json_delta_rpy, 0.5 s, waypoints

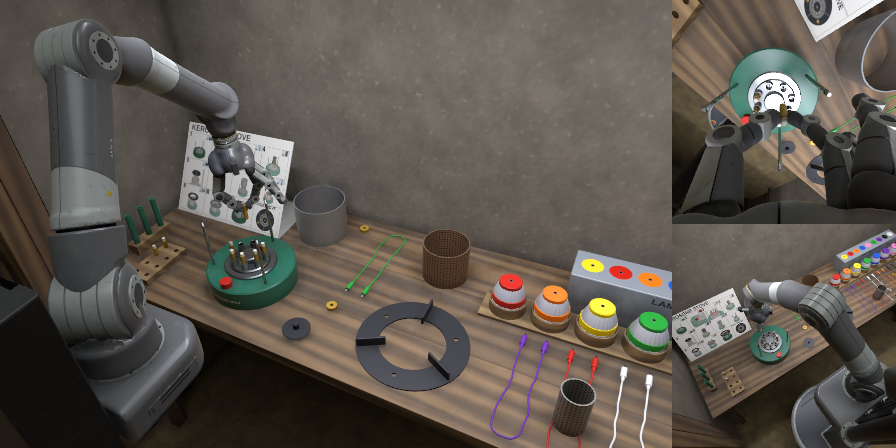R 597 163 1032, 3 -3 -100, 75 -66 4, 7, tips 0 -16 175, 30 97 176, 0 14 178, -30 98 175. Base. Camera -260 -648 1764, 69 43 -58, 47 -88 -8

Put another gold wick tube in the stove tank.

{"arm": {"position": {"x": 5.3, "y": -32.5, "z": -68.5}, "rotation": {"roll": -0.7, "pitch": -0.3, "yaw": -3.5}, "grip": 0.00, "thumb": {"thumb_x": 0.0, "thumb_y": 5.8, "thumb_z": -2.2}, "index": {"index_x": 0.0, "index_y": -2.3, "index_z": 1.1}, "middle": {"middle_x": 0.0, "middle_y": -10.2, "middle_z": -4.2}, "ring": {"ring_x": 0.0, "ring_y": -3.6, "ring_z": 1.4}}}
